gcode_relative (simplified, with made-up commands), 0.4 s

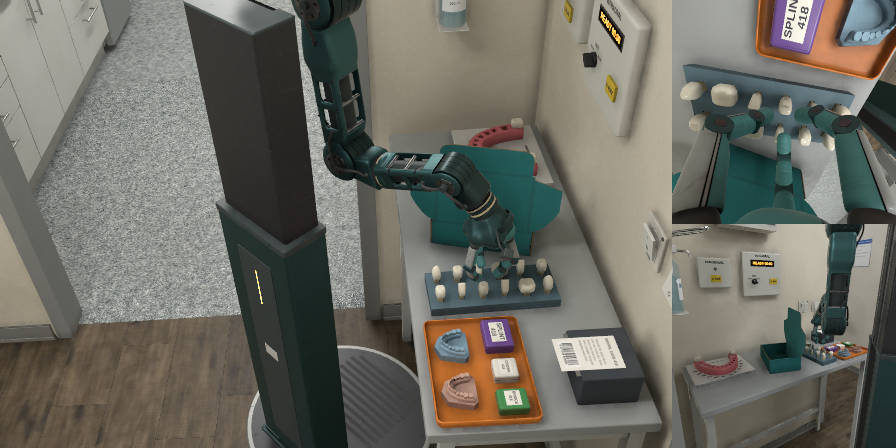R 156 -345 95, 0 0 -100, -51 86 -1, 29, tips 0 -23 152, 20 11 152, -20 11 152. Base. Camera -745 -1003 1135, 48 61 -63, 74 -67 -7

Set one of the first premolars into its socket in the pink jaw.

G91 G1 X-3.2 Y-1.6 Z-24.9 A0.1 B0.2 C0.0 S29.2
